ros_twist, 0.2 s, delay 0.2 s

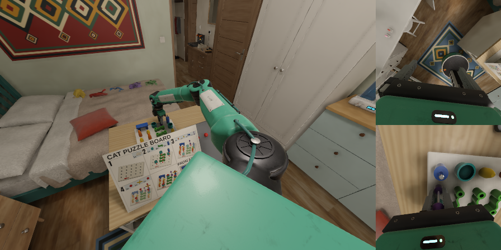R 691 -546 51, 1 1 -100, -96 27 -1, 21. L 520 460 447, 0 0 -100, 0 -100 0, 110. Base. Head -55 43. Camera 104 -68 693, 42 -60 -68, -82 -57 0

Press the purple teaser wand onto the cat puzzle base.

right_twist: {linear: {x: -0.002, y: 0.001, z: 0.002}, angular: {x: 0.00, y: -0.01, z: 0.00}}
right_gripper: {position: 0.034}
left_twist: {linear: {x: -0.002, y: 0.001, z: 0.001}, angular: {x: 0.00, y: 0.00, z: 0.00}}
left_gripper: {position: 0.110}
cmd_vel: {linear: {x: 0.000, y: 0.000}, angular: {z: 0.00}}
head: {pan: 0.00, tilt: 0.00}
